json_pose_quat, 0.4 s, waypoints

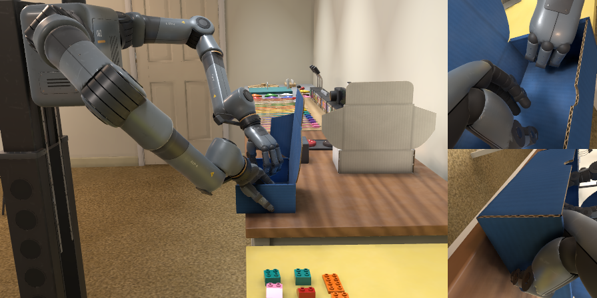R 543 -84 801, 62 -6 -78, 5 100 -3, 4, tips 15 34 123, 24 55 122, 6 56 123, -13 55 120. L 525 58 850, 0 1 -100, -68 74 0, 26, tips 17 -25 123, 25 -68 124, 6 -68 124, -14 -68 121. Base. Camera 511 -1220 1247, -7 97 -25, 100 6 -4
{"right": {"position": [0.543, -0.084, 0.801], "rotation": [0.328, 0.020, 0.944, -0.022], "gripper": 0.004, "thumb": [0.015, 0.034, 0.123], "index": [0.024, 0.055, 0.122], "middle": [0.006, 0.056, 0.123], "ring": [-0.013, 0.055, 0.120]}, "left": {"position": [0.525, 0.058, 0.850], "rotation": [0.004, -0.363, 0.932, 0.004], "gripper": 0.026, "thumb": [0.017, -0.025, 0.123], "index": [0.025, -0.068, 0.124], "middle": [0.006, -0.068, 0.124], "ring": [-0.014, -0.068, 0.121]}, "base": [0.000, 0.000, 0.000]}

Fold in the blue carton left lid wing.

{"right": {"position": [0.546, -0.087, 0.788], "rotation": [0.327, 0.019, 0.945, -0.022], "gripper": 0.000, "thumb": [0.018, 0.051, 0.118], "index": [0.024, 0.052, 0.121], "middle": [0.006, 0.053, 0.122], "ring": [-0.013, 0.054, 0.120]}, "left": {"position": [0.526, 0.056, 0.792], "rotation": [0.004, -0.367, 0.930, 0.004], "thumb": [0.017, -0.026, 0.123], "index": [0.025, -0.067, 0.125]}, "base": [0.000, 0.000, -0.001]}
